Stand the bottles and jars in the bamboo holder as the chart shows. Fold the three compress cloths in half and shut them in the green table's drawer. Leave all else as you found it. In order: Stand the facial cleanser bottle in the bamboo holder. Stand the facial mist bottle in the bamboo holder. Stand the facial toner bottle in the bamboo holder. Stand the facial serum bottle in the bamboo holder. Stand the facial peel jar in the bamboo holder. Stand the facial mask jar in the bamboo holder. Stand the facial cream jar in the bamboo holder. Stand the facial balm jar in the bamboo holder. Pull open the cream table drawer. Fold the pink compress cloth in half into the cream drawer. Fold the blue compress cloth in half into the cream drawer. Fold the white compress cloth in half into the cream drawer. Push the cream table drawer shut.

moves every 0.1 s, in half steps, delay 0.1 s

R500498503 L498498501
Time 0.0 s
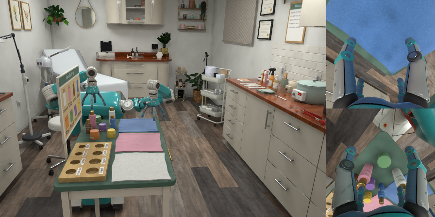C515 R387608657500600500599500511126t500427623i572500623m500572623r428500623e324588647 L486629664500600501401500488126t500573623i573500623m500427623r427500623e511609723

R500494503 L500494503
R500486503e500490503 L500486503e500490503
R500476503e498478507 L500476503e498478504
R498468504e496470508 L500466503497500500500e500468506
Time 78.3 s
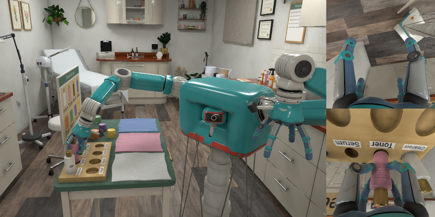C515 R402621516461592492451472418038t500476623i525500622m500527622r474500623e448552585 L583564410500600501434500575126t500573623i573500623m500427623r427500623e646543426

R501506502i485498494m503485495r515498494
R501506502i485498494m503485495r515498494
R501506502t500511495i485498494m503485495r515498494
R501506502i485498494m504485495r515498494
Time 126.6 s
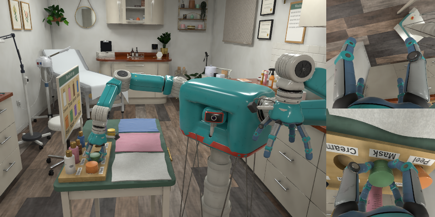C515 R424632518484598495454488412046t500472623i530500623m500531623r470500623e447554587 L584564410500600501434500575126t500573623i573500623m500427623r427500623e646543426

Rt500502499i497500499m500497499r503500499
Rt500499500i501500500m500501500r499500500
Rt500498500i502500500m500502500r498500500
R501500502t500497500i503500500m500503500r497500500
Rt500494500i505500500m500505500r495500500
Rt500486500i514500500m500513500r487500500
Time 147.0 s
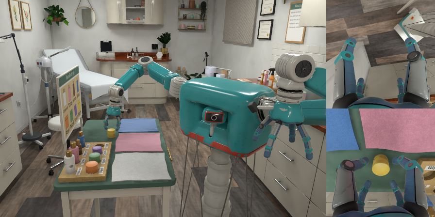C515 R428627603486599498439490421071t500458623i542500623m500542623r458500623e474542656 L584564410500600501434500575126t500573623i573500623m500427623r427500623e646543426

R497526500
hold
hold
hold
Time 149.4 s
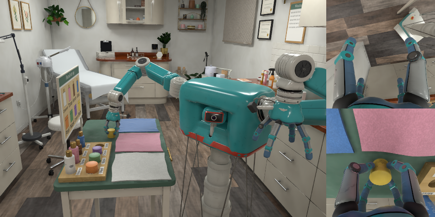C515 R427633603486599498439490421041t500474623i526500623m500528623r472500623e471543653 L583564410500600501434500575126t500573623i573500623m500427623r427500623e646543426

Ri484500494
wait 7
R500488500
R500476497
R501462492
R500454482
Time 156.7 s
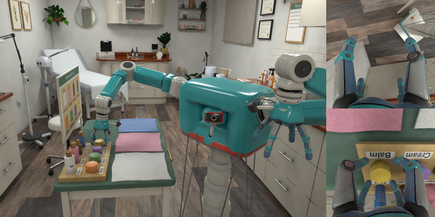C515 R420630560487599498439490421069t500458623i541500623m500541623r459500623e451546622 L583564410500600501434500575126t500573623i573500623m500427623r427500623e646543426

R508436504
R510440502
R507454502
R506470500
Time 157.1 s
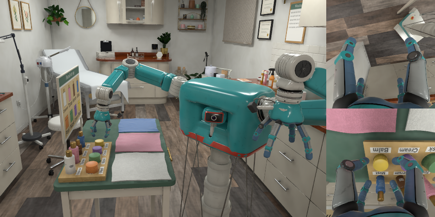C515 R422616560487599497439490421069t500458623i541500623m500541623r459500623e454541626 L583564410500600501434500575126t500573623i573500623m500427623r427500623e646543426

R501486502
hold
hold
hold
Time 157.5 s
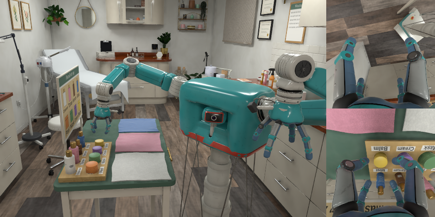C515 R422614560487599498439490421069t500458623i541500623m500541623r459500623e454541626 L583564410500600501434500575126t500573623i573500623m500427623r427500623e646543426

B498500500
B491500500
B480500500
B467500500
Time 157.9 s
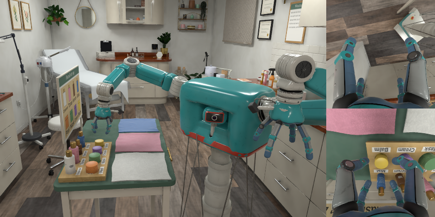C515 R424614561487599498439490421069t500458623i541500623m500541623r459500623e455541627 L585565412500600501434500575126t500573623i573500623m500427623r427500623e648543427

R507494505 B456500500
B447500501
B440500501
B437500501
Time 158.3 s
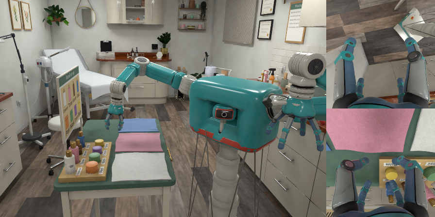C515 R442614577487599498439490421069t500458623i541500623m500541623r459500623e474541644 L603564428500600501434500575126t500573623i573500623m500427623r427500623e666543444

B436500501
B439500501
B445500501
B454500501
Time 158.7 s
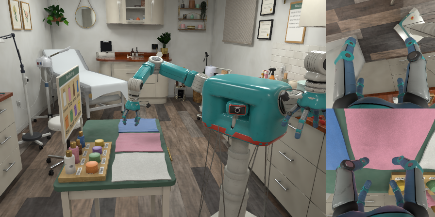C515 R461614595487599498439490421069t500458623i541500623m500541623r459500623e493541660 L622564445500600501434500575126t500573623i573500623m500427623r427500623e685543461

B465500501
B477500501
hold
B495500494
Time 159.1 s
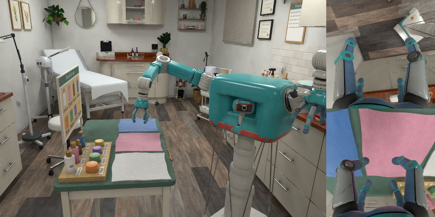C515 R469613601487599497439490421069t500458623i541500623m500541623r459500623e500541667 L630564452500600500434500575126t500573623i573500623m500427623r427500623e692543467

B491500481
L503496503 B486500465
R506494510 B481500452
L500496503 B477499440
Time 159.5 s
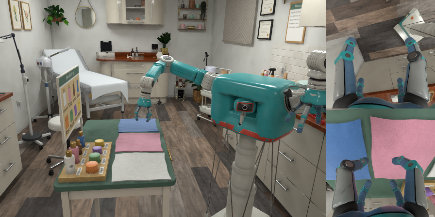C515 R475614616487599499433490426069t500458623i541500623m500541623r459500623e511541680 L625564455500600501439500579126t500573623i573500623m500427623r427500623e688543466

B473498429
R501498502 B470498418
R503494503 B468497409
R503496503 L501498502 B467496402
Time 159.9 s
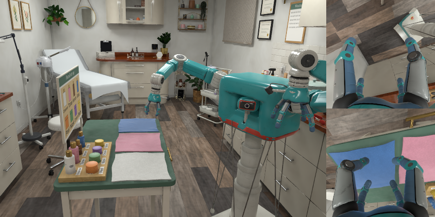C515 R488614643487599501424490436069t500458623i541500623m500541623r459500623e530541697 L613564462500600501451500587126t500573623i573500623m500427623r427500623e679543464

L496498501 B467495397
L497498500500502500500 B468494397
B471492405
B473490413
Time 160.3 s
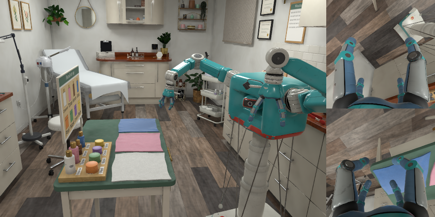C515 R511614676487599503412490453069t500458623i541500623m500541623r459500623e563541721 L597564474500600500470500596126t500573623i573500623m500427623r427500623e662543463

L500500500 B477489423
B482487436
R497498500 L502498499 B488486451
R496498498
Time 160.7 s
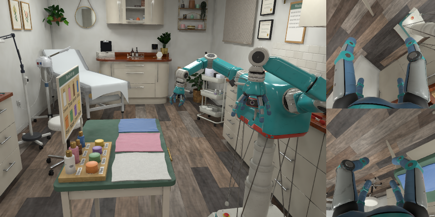C515 R529614696487599505407490466069t500458623i541500623m500541623r459500623e589541734 L586564484500600500484500599126t500573623i573500623m500427623r427500623e649543464

R497498497 L502498499500498500500
hold
hold
R503496500501500502500
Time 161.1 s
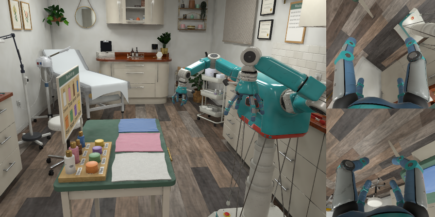C515 R533614701488599505405490469069t500458623i541500623m500541623r459500623e596541737 L582564486500600500487500599126t500573623i573500623m500427623r427500623e643543464

R500498500
hold
hold
hold
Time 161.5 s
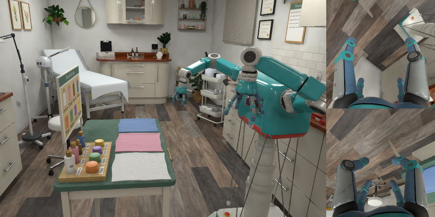C515 R533614701487599506405490470069t500458623i541500623m500541623r459500623e597541737 L582564486500600500487500599126t500573623i573500623m500427623r427500623e643543464

hold
Ri501500500m500501500r498500500 B500500500
Rt500494502i509500501m500507502r491500501
Rt500485503i531500499m500517503r469500499
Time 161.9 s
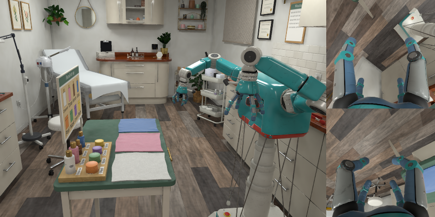C515 R533614701487599506405490470070t500458623i542500623m500541623r458500623e597541737 L582564486500600500487500599126t500573623i573500623m500427623r427500623e643543464

Rt500476502i543500493m500526501r461500495
Rt500474498i544500486m500525498r460500488
Rt500483497i525500489r474500488
Ri514500491r485500491
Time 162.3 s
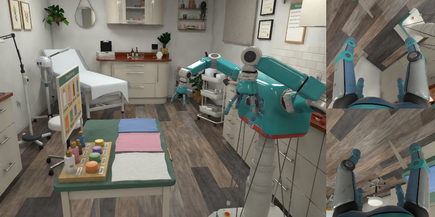C515 R533614701487599506405490470122t500432625i586500617m500567625r418500618e597541738 L582564486500600500488500599126t500573623i573500623m500427623r427500623e643543464

Ri507500494r492500494
Rr494500496
R502498499t500506500m500495500r495500496
R502498496503496500500t500513500m500488500 L500500503500498500500
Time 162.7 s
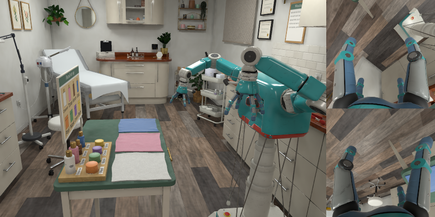C515 R533614701487599506405490470126t500428623i594500611m500572623r406500610e597541738 L582564486500600500488500599126t500573623i573500623m500427623r427500623e643543464

R504500492504492502500 L500502506500496500500
R504500486506486500500t500510500m500490500 L499504508500494500500e501494502
R503502482508482501500t500506500m500490500 L499506511500490500500e503488503
R505504478511476501500t500505500m500489500 L496508514500488500500e498496501
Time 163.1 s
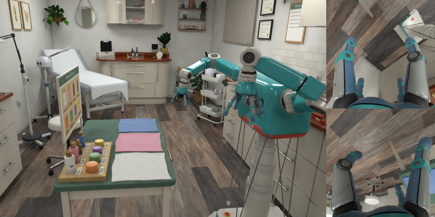C515 R534614698486599509409491460102t500443623i593500611m500558624r406500611e595541736 L581565488500600500483500599126t500573623i573500623m500427623r427500623e643542464

R508506472513472503500t500505500m500489500 L496510517500486500500
R507506471514472501500t500506500m500489500 L494512518500486500500
R507506471514472501500t500507500m500489500 L494512518500486500500
R507506471514472501500t500508500m500489500 L494512518500486500500
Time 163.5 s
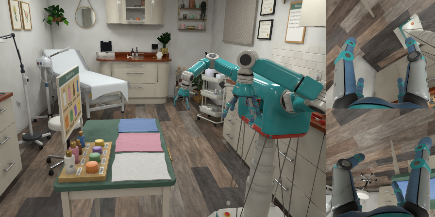C515 R535616692483597516419495442082t500449623i593500611m500545624r406500611e591541733 L580568492501600500473500596126t500573623i573500623m500427623r427500623e641543465

R507506471513470503500t500508500m500488500 L496512517500484500500
R507506471513470503500t500507500m500488500 L496512517501484502500
R507506471514472501500t500507500m500487500 L494512518501486502500
R508506470514472501500t500512500m500487500 L494512518500486500500
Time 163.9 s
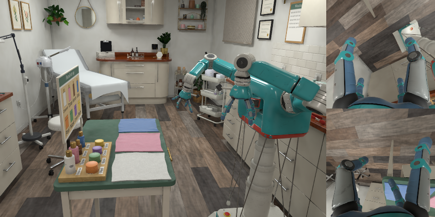C515 R536618686477595521434501425060t500458623i593500611m500532624r406500611e587541730 L578571496500600500462500593126t500573623i573500623m500427623r427500623e639544465

R507506471514472501500t500512500m500494500 L494512518500486500500
R507506471513472503500t500513500m500493500 L494510518500486500500
R507504471513472503500t500513499m500495499e479496475 L496510517500486500500
R507506471514470501500t500503499m500493498r498500498 L496510517500486500500
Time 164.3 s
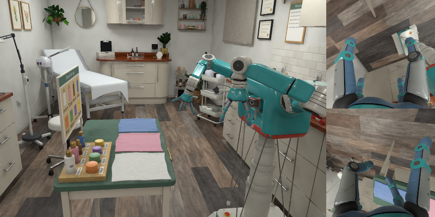C515 R537620681472593525448507415039t500471623i593500611m500524624r406500611e584542726 L577574499500600500454500589126t500573623i573500623m500427623r427500623e637545465

R507506471515470503500t500501500m500498500 L496512517500486500500
R508506472513472503500t500501500m500498499 L494512518500484500500
R508504472513472503500t500507498i502500498m500493497r498500498 L495510519500486500500
R507506471514472501500t500501500m500501500 L495510519500486500500
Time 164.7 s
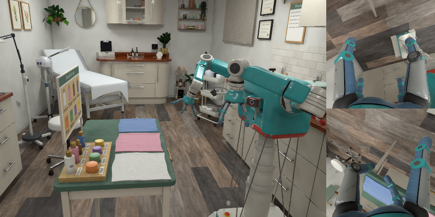C515 R538621674464589528470517406029t500477623i593500611m500519622r407500611e579542720 L575577503500600500443500582126t500573623i573500623m500427623r427500623e634546466

R507506471514472501500t500501500i503500497m500499500r497500497 L496512517500486500500
R507506471514472501500t500503499i502500498m500495498r498500498 L493512516501486502500
R508506472513470503500t500500501i504500497m500502501r497500497 L494510518501486502500
R508506472513470503500t500503499i503500497m500497499 L496510517500484500500
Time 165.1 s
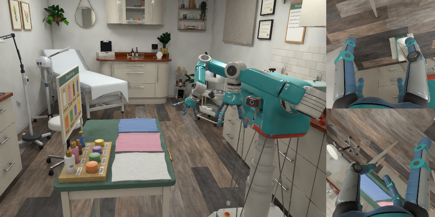C515 R538623668458586529488526404023t500479622i592500612m500516621r407500612e575542715 L574580506500600501436500577126t500573623i573500623m500427623r427500623e632546466

R508506472514472501500t500500501m500505502r498500498e483498467 L497512518500484500500
R507506471514472501500i502500498 L494512518500486500500
R507506471513470503500r496500496 L494512518500486500500
R508506472513470503500 L494510518500486500500
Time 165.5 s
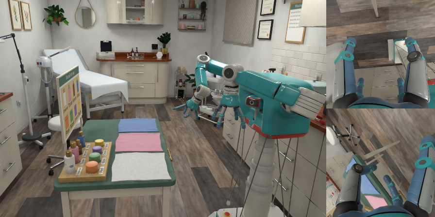C515 R539625662451583527508536407026t500480623i595500609m500519623r409500613e572542709 L573583510500600500428500569126t500573623i573500623m500427623r427500623e629548467

R508506472514472501500 L495510519500486500500
R507504471514472501500 L496510517500486500500
R507506471514472501500 L496512517500486500500
R507506474513472503500 L494512518500486500500
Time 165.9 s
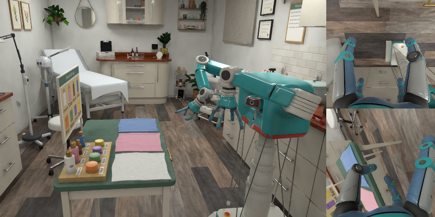C515 R540626656445580525527545415027t500479623i596500608m500520623r408500612e569543703 L571586514500600500421500561126t500573623i573500623m500427623r427500623e626549468

R508506472513470503500 L494512518500484500500
R508506472515470503500 L494510518500484500500
R508506472515472503500 L494510518500486500500
R505506472513472503500 L496510517501486502500
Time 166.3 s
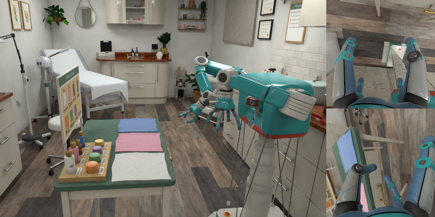C515 R542628650439576520544554428027t500479623i596500608m500520623r408500612e567544697 L570589518500600500414500551126t500573623i573500623m500427623r427500623e622550469

R505504472513472503500 L497512518501486502500
R508504472514470501500e494496468 L497512518500486500500
R508506472514470501500e494494468 L494512518500486500500
R505506472513472503500 L494510518500486500500
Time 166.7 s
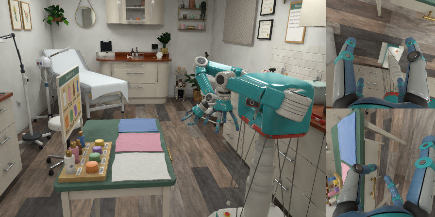C515 R542630643434574514557561445027t500479623i596500608m500520623r408500612e565544691 L568592522500600500409500542126t500573623i573500623m500427623r427500623e619552471

R507506474513472503500 L494510518500486500500
R508506472514472501500 L494512518500486500500
R507506471514472501500 L496512517500486500500
R505506472514470501500 L496510517500484500500
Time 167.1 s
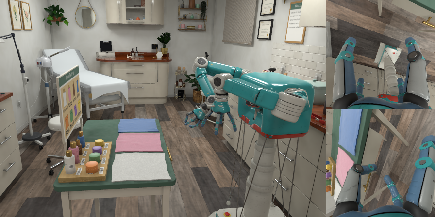C515 R544632637431572507566567465027t500479623i596500608m500520623r408500612e564544684 L567595525500600500405500532126t500573623i573500623m500427623r427500623e616553472

R507504474514470501500 L494510518500484500500
R507504474513472503500 L494510518500486500500
R507506471513472503500 L494512518500486500500
R504510468513474503500 L495512519500486500500
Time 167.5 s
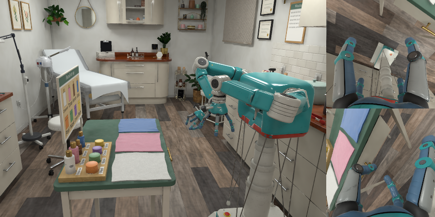C515 R544633631429571500570570486027t500479623i596500608m500520623r408500612e564544679 L565598529500600500402500522126t500573623i573500623m500427623r427500623e613554474

R499512464511476504500 L496510517500486500500
R492516460508480506500 L496510517500486500500
R486522452506484508500 L496512517500486500500
R478528446503490510500 L494512518500486500500
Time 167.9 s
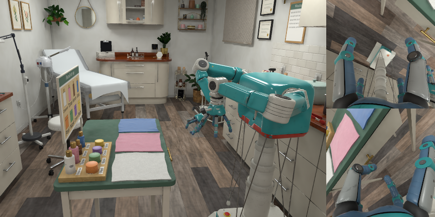C515 R542638621427568493568573505027t500479623i596500608m500520623r408500612e563547669 L564601533501600500400501510126t500573623i573500623m500427623r427500623e609556477

R473534439502492512500 L494512518501484502500
R468538433500496516500 L494510518501484502500
R464542429499498517500 L497510518500486500500
R462542427497500515500e515564430 L494510518500486500500
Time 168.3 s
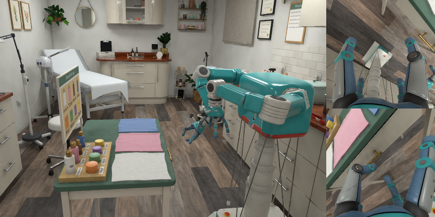C515 R535646607421560490560580508027t500479623i596500608m500520623r408500612e563559657 L562604537500600500400500498126t500573623i573500623m500427623r427500623e606558479

R463540431497500515500 L494510518500486500500e486500512
R468534440497500515500 L496510514500488500500
R476526452499500511500 L497504513500490500500
R483518467498500507500 L499504508500494500500
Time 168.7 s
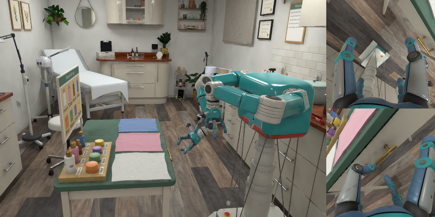C515 R528653595415552490552585507027t500479623i596500608m500520623r408500612e566568647 L561607540500600500400500490126t500573623i573500623m500427623r427500623e604558481

R490510479498500504500 L501500504
L501498502500498500500
L501498502
hold
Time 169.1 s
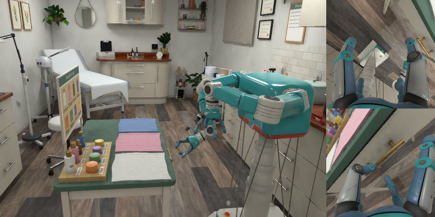C515 R526656591414550490550586506027t500479623i596500608m500520623r408500612e569574643 L561607541500600500401500488126t500573623i573500623m500427623r427500623e603559482

hold
hold
hold
R500498500
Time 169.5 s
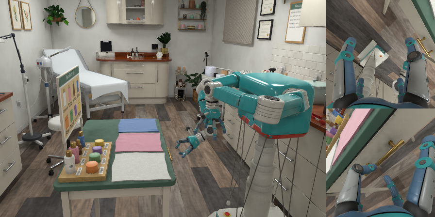C515 R526656591414550490550586506027t500479623i596500608m500520623r408500612e569573643 L561607541500600500401500488126t500573623i573500623m500427623r427500623e603559482

L503494500
L504494499
hold
hold
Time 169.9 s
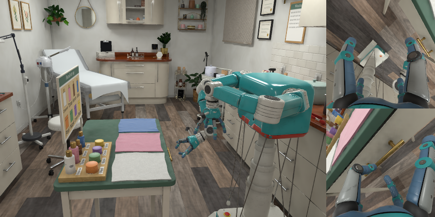C515 R526656591414550490550586506027t500479623i596500608m500520623r408500612e569574643 L561607541500600500401500487126t500573623i573500623m500427623r427500623e603558482

hold
R496500501
R486504502
R470512502
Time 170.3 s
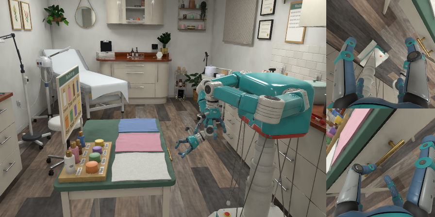C515 R524656591414550490550586506027t500479623i596500608m500520623r408500612e569574644 L561607541500600500401500487126t500573623i573500623m500427623r427500623e603558482

R460516502
R457520499
R459520498
R469516497
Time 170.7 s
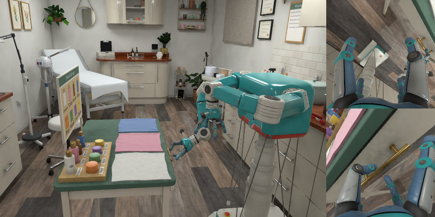C515 R515661591414550490550586506027t500479623i596500608m500520623r408500612e570580644 L561607541500600500401500488126t500573623i573500623m500427623r427500623e603558482

R480508498
hold
R500498500
hold
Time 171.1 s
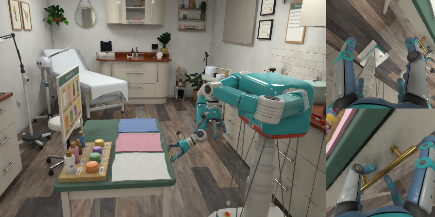C515 R513663591414550490550586506027t500479623i596500608m500520623r408500612e570582644 L561607541500600500401500488126t500573623i573500623m500427623r427500623e603558482

hold
Rt500505500m500495500
hold
hold
